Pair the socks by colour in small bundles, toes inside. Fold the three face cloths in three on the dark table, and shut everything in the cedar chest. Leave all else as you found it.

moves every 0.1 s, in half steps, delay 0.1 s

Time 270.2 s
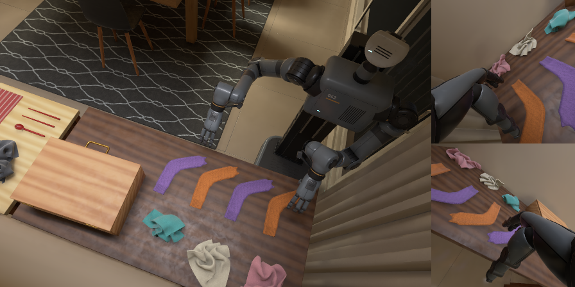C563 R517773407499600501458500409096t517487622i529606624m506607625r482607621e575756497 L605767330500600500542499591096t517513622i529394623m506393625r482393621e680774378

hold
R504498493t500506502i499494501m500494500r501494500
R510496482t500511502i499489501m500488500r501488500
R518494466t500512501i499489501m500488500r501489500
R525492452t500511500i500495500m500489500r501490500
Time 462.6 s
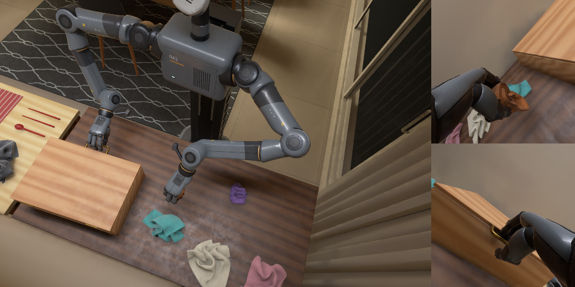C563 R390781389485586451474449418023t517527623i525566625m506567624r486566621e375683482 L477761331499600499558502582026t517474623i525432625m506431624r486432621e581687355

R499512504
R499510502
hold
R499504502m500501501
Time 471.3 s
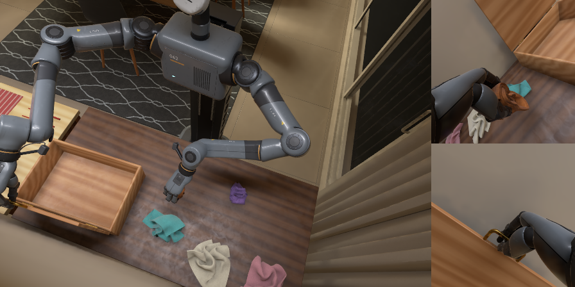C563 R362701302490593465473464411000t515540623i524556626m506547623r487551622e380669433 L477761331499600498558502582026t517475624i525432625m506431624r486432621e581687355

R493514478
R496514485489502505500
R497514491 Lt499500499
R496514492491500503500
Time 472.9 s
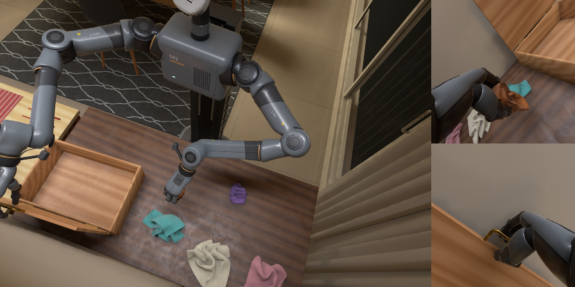C563 R362702299488591460473459413032t518520623i526569624m506567624r485569621e380671433 L478761331499600499558502582026t517474624i525432625m506431624r486432621e581687355

Rt499505500
Rm500502501 Lt499500500
R499506504m500503501
hold
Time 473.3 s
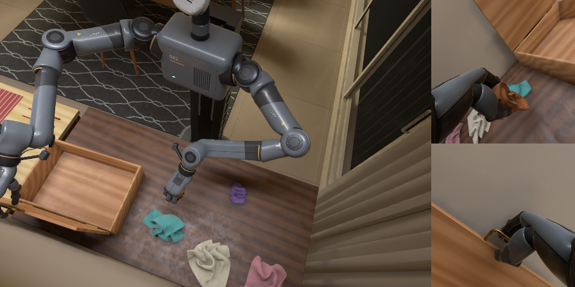C563 R362702299488591460474458413027t517525623i525568624m506568625r485568621e380671433 L477761331499600499558502582026t517474624i525432625m506431624r486432621e581687355

hold
R499502504t500497500i500504500m500507500r500504500
R501500506
R503494507m500508500 Lt501500500
R503486509 L502502501
R504480512e510486482
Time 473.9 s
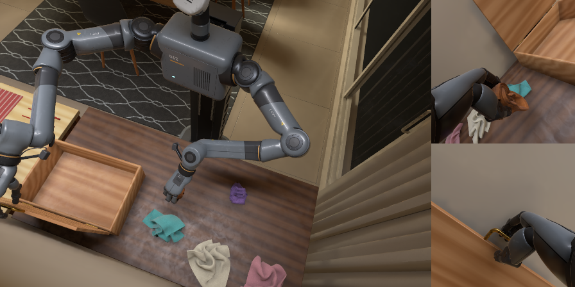C563 R362701300488591460473459413034t517522623i526572624m506572624r485572621e379671434 L477761331499600499558502582026t517475624i525432625m506431624r486432621e581687355

R504476515m500504500
R505470518m500502500
R507466519m500497500
R505464521m500496500
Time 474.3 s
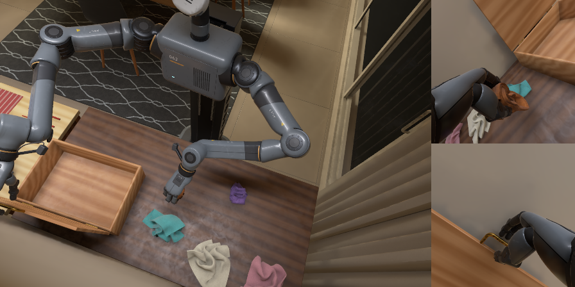C563 R362695302488591461473459413036t517522623i526572624m506577625r485572621e379666436 L477761331499600499558502582026t517475624i525432625m506431624r486432621e581687355

R507468522m500496500 Lt499500499
R509484533503500499500
R513498542504500498500
R514508558509500497500 Lt500499500
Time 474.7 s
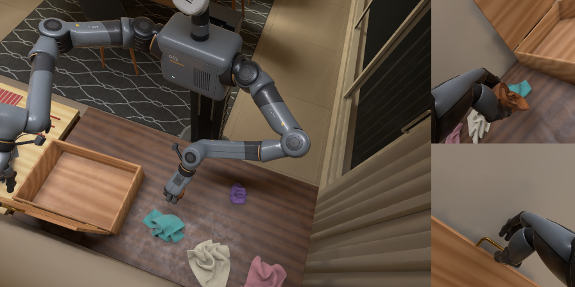C563 R364690306488591461474459413034t517522623i526572624m506572625r485572621e378664440 L477761331499600499558502582027t517475623i525432625m506431624r486432621e581687355

R515512568512500496500
R514514572513500495500
R515518571513500495500
R513520567512500496500e499490523
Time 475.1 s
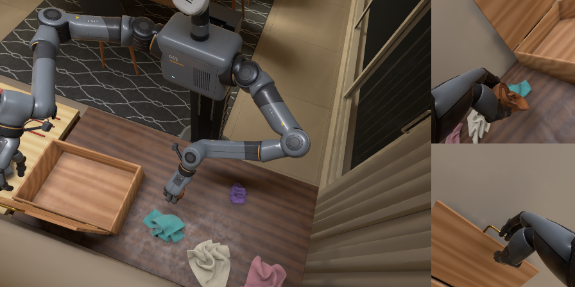C563 R367692321491595469472468410034t517522623i526572624m506572625r485572621e376662453 L477761331499600499558502582026t517475623i525432625m506431624r486432621e581687355

R511524563509500497500 Lt500499501
R509528562509500497500
R509534562509500497500
R507538561509500497500
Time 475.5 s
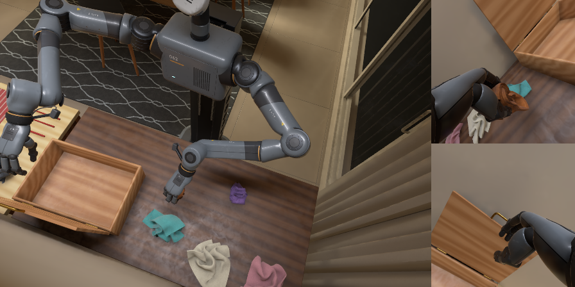C563 R369697334493597476472475407034t517522623i526572624m506572625r485572621e375660464 L477761331499600499558502582026t517474624i525432625m506431624r486432621e581687355

R507544561509500497500
R507548561509500497500
R506552559509500497500
R504556558509500497500 Lt501500499
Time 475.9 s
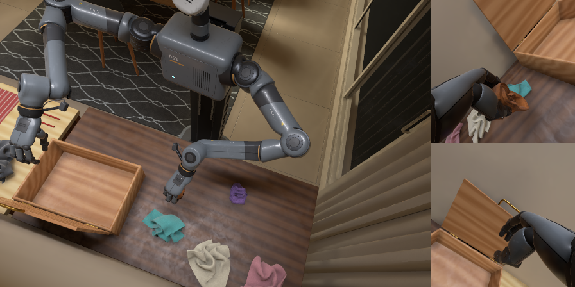C563 R371705345494598482471481406034t517522623i526572624m506572625r485572621e376660471 L477761331499600499558502582026t517474624i525432625m506431624r486432621e581687355

R503562560507500497500
R503564560507500497500
R502570557507500497500
R502574557507500497500
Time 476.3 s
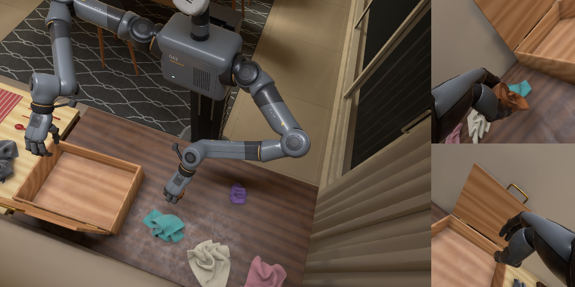C563 R371720359496599488471487405034t517522623i526572624m506572625r485572621e378661482 L477761331499600499558502582026t517475623i525432625m506431624r486432621e581687355

R500578558507500497500
R500582558507500497500 Lt499499500
R499584555506500499500
R499582552506500499500
